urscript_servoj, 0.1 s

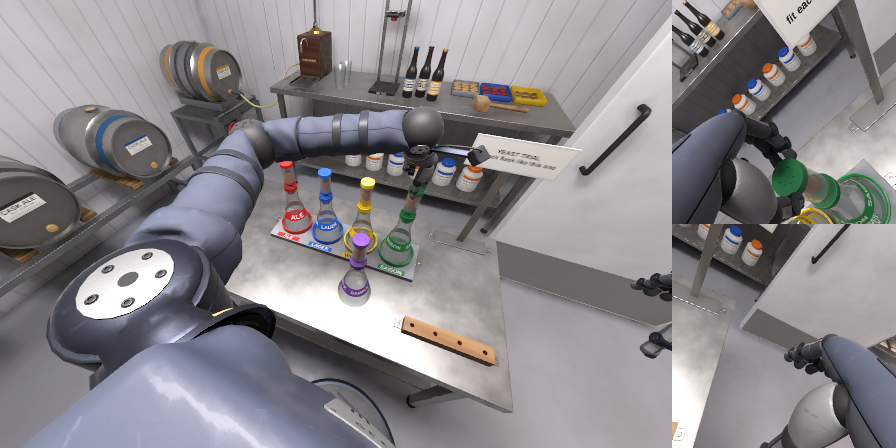R joints 90 64 -78 125 -115 82 -119, 499 -239 342, 0 0 -100, 100 0 0, 96, tips 15 -12 123, 21 106 124, 4 106 125, -13 107 122, -28 104 102. L joints 85 42 -78 105 54 -86 68, 595 170 309, 0 0 -100, -99 -14 0, 31, tips 14 -23 124, 25 -68 125, 6 -70 125, -10 -43 56, -22 -42 51. Torso joints 754. Head 39 48. Camera 112 49 684, 52 42 -75, 63 -78 0
servoj([1.5731, 1.1170, -1.3532, 2.1819, -2.0072, 1.4314, -2.0764]) # right
rq_move(0) # right
set_thumb([0.015, -0.012, 0.123]) # right
set_index([0.021, 0.106, 0.124]) # right
set_middle([0.004, 0.106, 0.125]) # right
set_ring([-0.013, 0.107, 0.122]) # right
set_little([-0.028, 0.104, 0.102]) # right
servoj([1.4794, 0.7345, -1.3605, 1.8275, 0.9376, -1.4951, 1.1950]) # left
rq_move(173) # left
set_thumb([0.014, -0.023, 0.124]) # left
set_index([0.025, -0.068, 0.125]) # left
set_middle([0.006, -0.070, 0.125]) # left
set_ring([-0.010, -0.043, 0.056]) # left
set_little([-0.022, -0.042, 0.051]) # left
set_torso([0.754])
set_head([0.6794, 0.8459])

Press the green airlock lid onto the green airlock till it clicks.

servoj([1.5722, 1.1177, -1.3536, 2.1829, -2.0080, 1.4308, -2.0758]) # right
servoj([1.4799, 0.7342, -1.3598, 1.8281, 0.9384, -1.4964, 1.1953]) # left
rq_move(212) # left
set_thumb([0.018, -0.060, 0.110]) # left
set_index([0.022, -0.050, 0.119]) # left
set_middle([0.006, -0.050, 0.117]) # left
set_little([-0.021, -0.041, 0.050]) # left
set_head([0.6820, 0.8452])
